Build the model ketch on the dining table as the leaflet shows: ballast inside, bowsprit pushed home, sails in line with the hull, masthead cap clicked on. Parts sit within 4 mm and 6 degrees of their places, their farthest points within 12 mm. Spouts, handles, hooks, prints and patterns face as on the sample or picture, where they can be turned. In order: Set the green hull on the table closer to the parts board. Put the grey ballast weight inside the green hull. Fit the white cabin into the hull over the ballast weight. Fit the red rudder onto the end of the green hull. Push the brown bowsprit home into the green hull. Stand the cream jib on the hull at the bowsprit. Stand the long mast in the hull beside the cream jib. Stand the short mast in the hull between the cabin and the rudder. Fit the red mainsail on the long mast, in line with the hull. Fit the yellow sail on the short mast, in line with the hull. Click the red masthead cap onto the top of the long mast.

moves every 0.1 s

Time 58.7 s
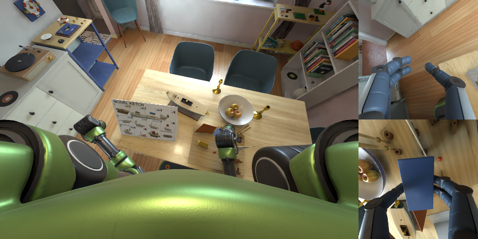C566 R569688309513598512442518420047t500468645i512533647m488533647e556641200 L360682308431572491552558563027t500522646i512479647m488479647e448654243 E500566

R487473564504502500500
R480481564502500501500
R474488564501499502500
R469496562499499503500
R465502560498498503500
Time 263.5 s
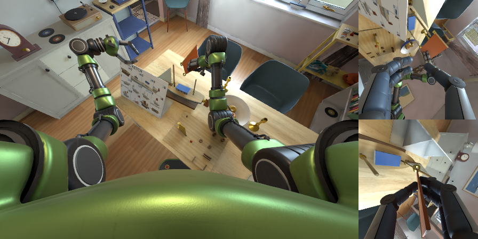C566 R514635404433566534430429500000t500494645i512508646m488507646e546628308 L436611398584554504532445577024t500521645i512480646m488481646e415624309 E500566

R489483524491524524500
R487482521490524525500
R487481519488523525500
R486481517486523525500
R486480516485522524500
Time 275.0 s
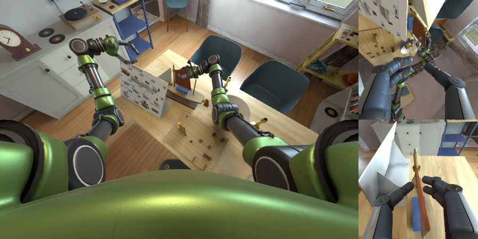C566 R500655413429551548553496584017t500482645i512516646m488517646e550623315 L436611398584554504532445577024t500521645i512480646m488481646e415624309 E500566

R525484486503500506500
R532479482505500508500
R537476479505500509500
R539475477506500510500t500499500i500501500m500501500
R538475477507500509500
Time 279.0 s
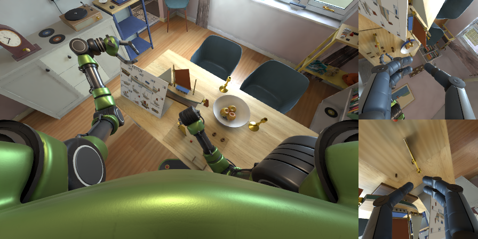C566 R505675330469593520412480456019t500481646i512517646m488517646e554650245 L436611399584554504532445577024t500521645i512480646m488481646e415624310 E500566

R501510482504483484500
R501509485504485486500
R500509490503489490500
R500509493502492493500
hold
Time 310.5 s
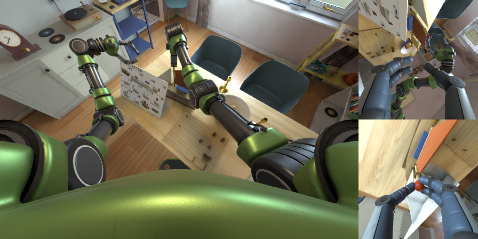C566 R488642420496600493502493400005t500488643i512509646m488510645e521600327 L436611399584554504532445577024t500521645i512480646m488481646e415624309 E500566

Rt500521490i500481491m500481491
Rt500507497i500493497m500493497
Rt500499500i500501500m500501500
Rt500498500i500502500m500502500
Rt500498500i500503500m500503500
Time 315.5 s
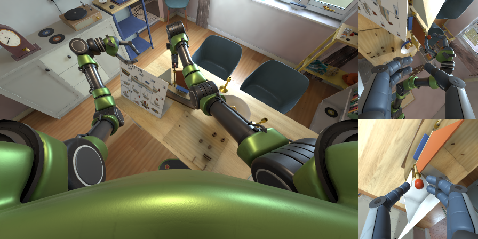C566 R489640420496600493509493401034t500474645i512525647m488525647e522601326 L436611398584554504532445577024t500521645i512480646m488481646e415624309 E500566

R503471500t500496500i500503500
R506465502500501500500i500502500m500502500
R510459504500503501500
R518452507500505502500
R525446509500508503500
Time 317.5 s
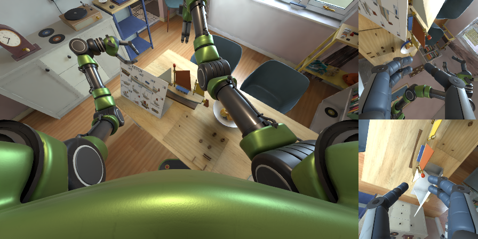C566 R505602426489599493492492401040t500471645i512528647m488528646e529583336 L436611398584554504532445577024t500521645i512480646m488481646e415624309 E500566

done
